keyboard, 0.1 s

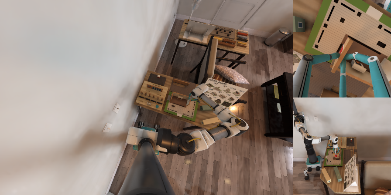R 498 1082 385, 2 100 -2, -93 2 37, 5, tips 0 -13 199, 6 5 197, -3 5 198. Base. Camera 1213, -1 93 36, 100 1 0

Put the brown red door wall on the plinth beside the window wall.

> f5 w1 x5
